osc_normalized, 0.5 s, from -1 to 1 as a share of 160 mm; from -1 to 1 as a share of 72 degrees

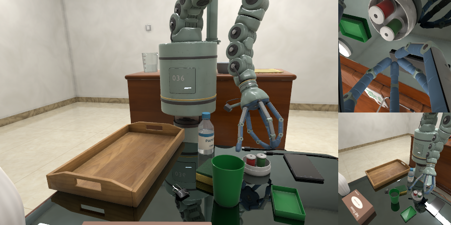R 420 351 73, 51 34 -79, -56 83 0, 81, tips 0 -119 185, 10 -3 191, 6 9 192, -6 9 192, -10 -3 191. Camera 1115 230 365, -92 -28 -27, -28 96 -3

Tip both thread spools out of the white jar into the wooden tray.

[0.005, 0.002, -0.213, 0.008, -0.001, -0.002, 0.11, 0.000, 0.000, 0.000, 0.000, 0.000, 0.000, 0.000, 0.000, 0.000, 0.000, 0.000, 0.000, 0.000, 0.000, 0.000]
